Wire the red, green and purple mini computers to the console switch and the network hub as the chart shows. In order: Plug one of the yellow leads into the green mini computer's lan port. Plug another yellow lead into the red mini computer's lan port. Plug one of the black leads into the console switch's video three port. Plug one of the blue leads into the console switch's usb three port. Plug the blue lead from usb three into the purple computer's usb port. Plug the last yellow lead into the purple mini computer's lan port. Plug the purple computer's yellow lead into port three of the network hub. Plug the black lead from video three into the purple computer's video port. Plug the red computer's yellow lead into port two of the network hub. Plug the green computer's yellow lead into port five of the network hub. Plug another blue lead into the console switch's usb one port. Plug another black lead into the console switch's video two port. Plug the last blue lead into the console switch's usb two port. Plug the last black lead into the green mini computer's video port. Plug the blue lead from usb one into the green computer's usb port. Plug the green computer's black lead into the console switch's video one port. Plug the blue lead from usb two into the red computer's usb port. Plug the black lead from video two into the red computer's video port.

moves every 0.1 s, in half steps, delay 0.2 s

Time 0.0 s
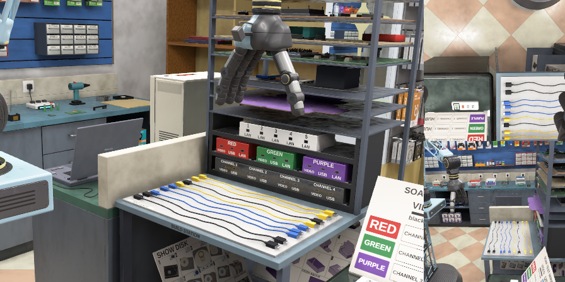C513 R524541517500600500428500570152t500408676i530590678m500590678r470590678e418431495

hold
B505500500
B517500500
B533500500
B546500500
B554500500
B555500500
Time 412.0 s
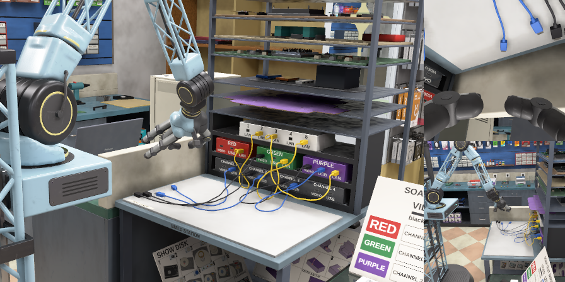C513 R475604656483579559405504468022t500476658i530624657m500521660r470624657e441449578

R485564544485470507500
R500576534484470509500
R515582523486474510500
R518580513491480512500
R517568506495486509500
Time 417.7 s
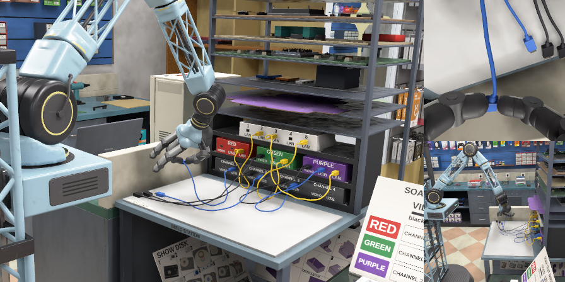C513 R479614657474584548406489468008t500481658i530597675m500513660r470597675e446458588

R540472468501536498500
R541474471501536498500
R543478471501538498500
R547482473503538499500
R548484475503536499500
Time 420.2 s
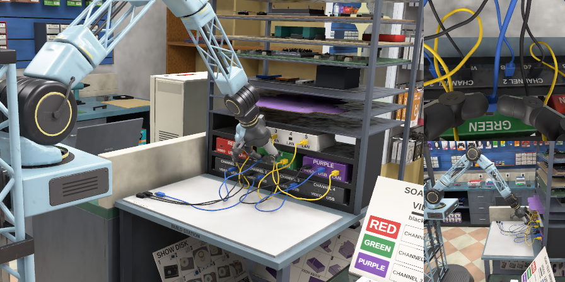C513 R544614667532581549424491564008t500481658i530595676m500513660r470595676e462468590

hold
hold
R500500500
hold
hold
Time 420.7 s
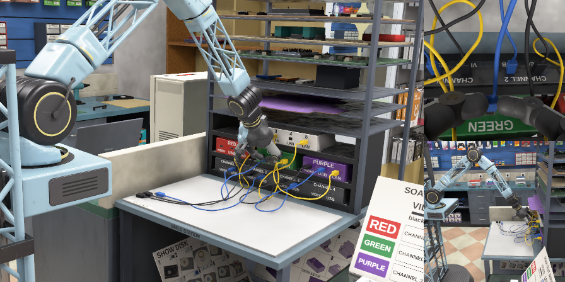C513 R546614669532581550424491564008t500481658i530595676m500513660r470595676e464470590

R498504499503500499500e489504511
R498506499507500494500e475508527
R497508501507500492500
R500506504508500490500e458520548
R505506504511500487500
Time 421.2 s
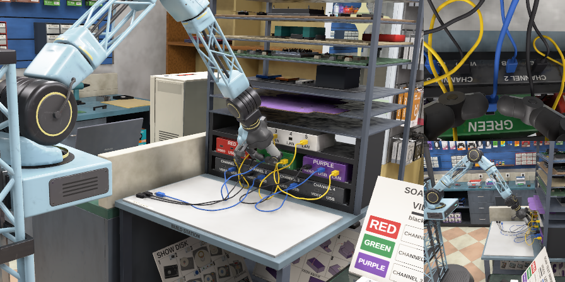C513 R546615669534578553423490563008t500481658i530595676m500513660r470595676e460472595

R506504507509500488500
R508502507
R509498505
R506500507
hold
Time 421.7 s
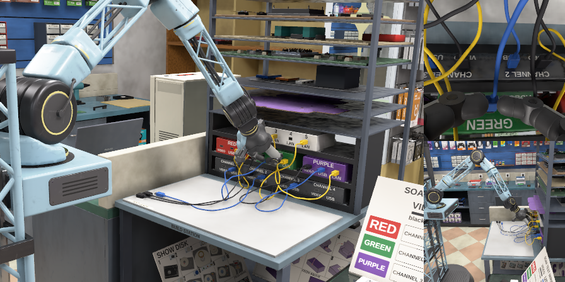C513 R548616670539572557422492563008t500481658i530595676m500513660r470595676e454476602

hold
hold
hold
hold
hold
R501502503500500500500
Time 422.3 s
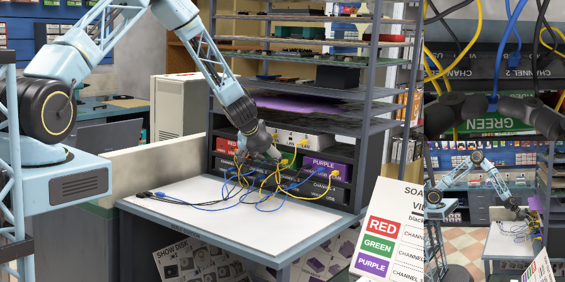C513 R548616671539572557422492562008t500481658i530595676m500513660r470595676e454477603

hold
R503502503
R505500504
R504500506
R504500506
R504502506
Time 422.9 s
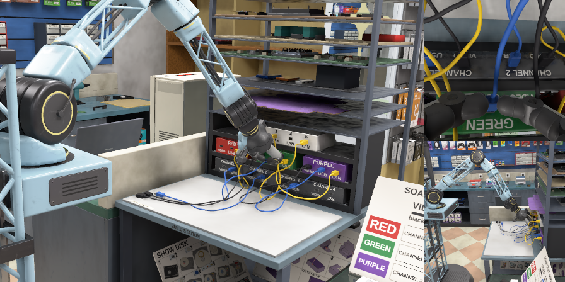C513 R548616671539572558422492562008t500481658i530595676m500513660r470595676e454477603

R506502507
R505500508
hold
hold
hold
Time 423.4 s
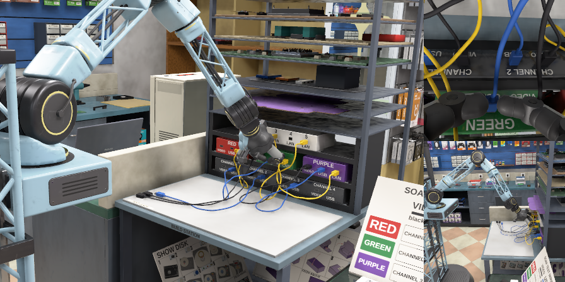C513 R549616672539572558422492562008t500481658i530595676m500513660r470595676e454478603

R506498507502500501500t500515491i500502499m500478486r500501499
R507498509505500498500t500518489i500501500m500474482
R509496510508502495500m500473482
R508494512509502493500i500499500
R510496512510500491500t500518489r500499501
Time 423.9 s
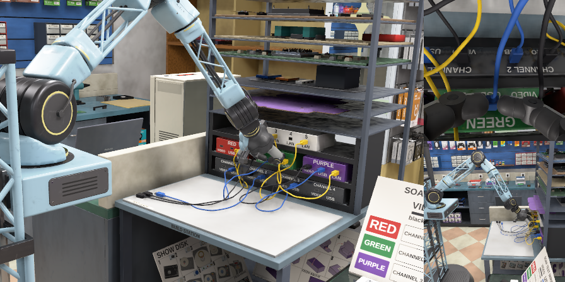C513 R550616673541568560422492562008t500482658i530596676m500513660r470595676e453479605

R512496513510500491500
R511498515509502493500
R513498518507500494500
R514500518
R514500518
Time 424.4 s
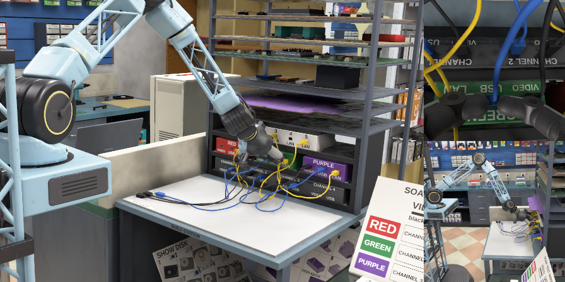C513 R550615673546561565422492563008t500482658i530594676m500513660r470595676e449483610

hold
R513502516
hold
hold
R505500508500498500500
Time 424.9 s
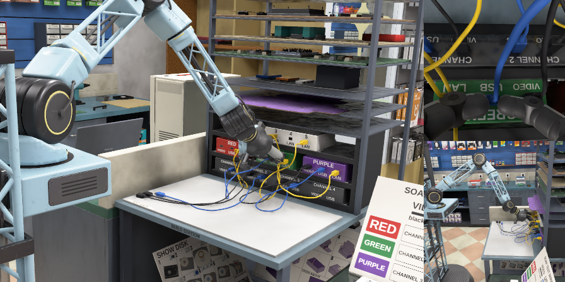C513 R551615674547560565423493563008t500482658i530594676m500514661r470595676e448484611

R499498502
R498498499t500514492i500508497m500479486r500508496
Rt500506496i500519490m500492494r500519490
Rt500500499i500524486m500502498r500523486
Rt500499499i500522485m500503499r500522484
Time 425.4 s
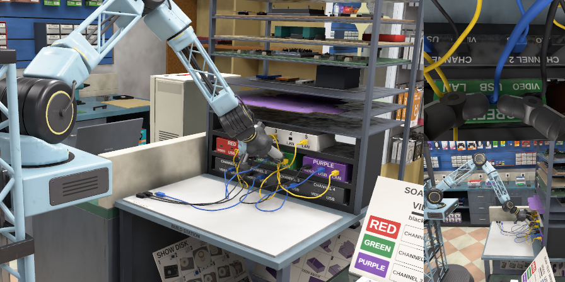C513 R551615674547560565422493563008t500482659i530602673m500513661r470602673e448484611

Ri500515489m500504499r500516486
Ri500508493m500503500r500515487
Rm500501500r500515486
Rt500497500m500501500r500508492
R497498497r500500499
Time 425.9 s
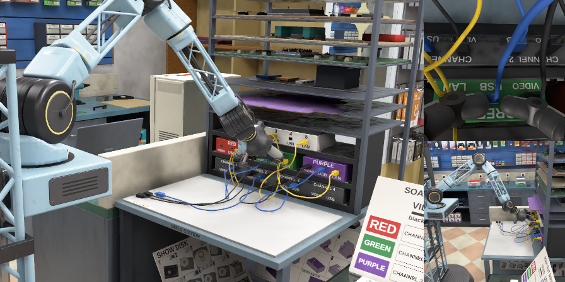C513 R550615674547560565422493563012t500482657i530623659m500517660r470626656e448483611

R491494490500500500500t500496500i500503497m500501500r500496504
R486490482t500493501m500504500
R483488476t500495501r500498502
R480484469t500497500
R478482468
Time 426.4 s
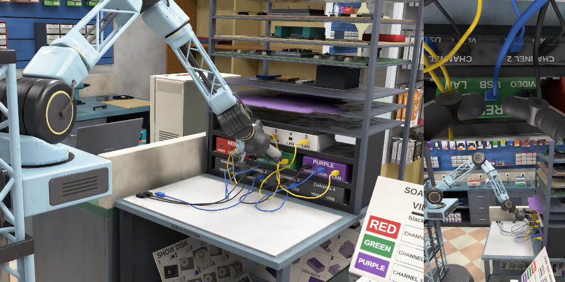C513 R548613671547560565422493563021t500476658i530622659m500520660r470626656e446481610

R484486479t500501500
R494496493
hold
hold
hold
